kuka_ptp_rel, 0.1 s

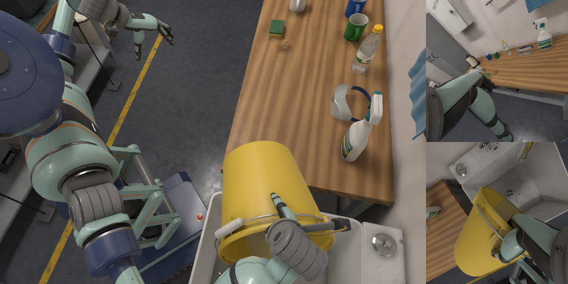R joints 148 92 -116 102 118 -103 133, 412 -436 1161, 35 83 -43, -16 -40 -90, 0, tips 14 36 124, 21 50 125, 3 52 124, -13 53 122. L joints 118 50 -73 134 92 -101 84, 390 154 1183, 0 0 -100, -100 0 0, 96, tips 15 12 123, 21 -106 124, 4 -106 125, -13 -107 122. Torso joints 382. Camera 246 -562 1787, 18 47 -87, 85 -51 -10

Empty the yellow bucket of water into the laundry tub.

R: PTP_REL {A1 -0.06, A2 0.51, A3 0.12, A4 -0.10, A5 0.08, A6 0.06, A7 -0.36}
